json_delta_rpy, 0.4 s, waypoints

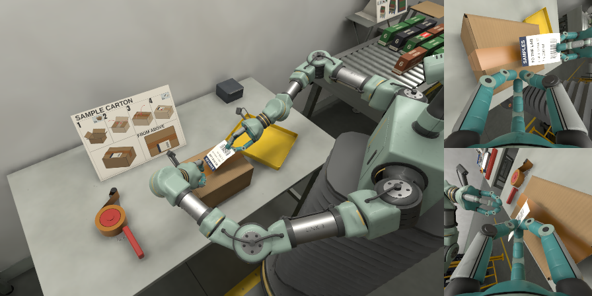R 558 72 225, 46 78 -42, -21 -37 -91, 0, tips 0 -7 146, 6 4 146, -4 4 146. L 596 231 216, -2 -74 -67, -2 -67 75, 6, tips 0 11 147, 9 -5 147, -10 -6 147. Base. Camera 292 747 1015, 27 -61 -74, -89 -46 6

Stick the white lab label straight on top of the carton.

{"right": {"position": {"x": -21.9, "y": 22.2, "z": -5.6}, "rotation": {"roll": 0.6, "pitch": -0.5, "yaw": 4.0}, "grip": 0.21, "thumb": {"thumb_x": 0.0, "thumb_y": 24.1, "thumb_z": -15.8}, "index": {"index_x": -25.9, "index_y": -15.4, "index_z": -22.3}, "middle": {"middle_x": 27.6, "middle_y": -17.0, "middle_z": -24.7}}, "left": {"thumb": {"thumb_x": 0.0, "thumb_y": -0.6, "thumb_z": -0.7}, "index": {"index_x": -0.2, "index_y": 0.0, "index_z": 0.0}, "middle": {"middle_x": -0.3, "middle_y": -0.3, "middle_z": 0.2}}, "base": {"forward": 0.0, "left": -0.1, "turn_left": 0.0}}
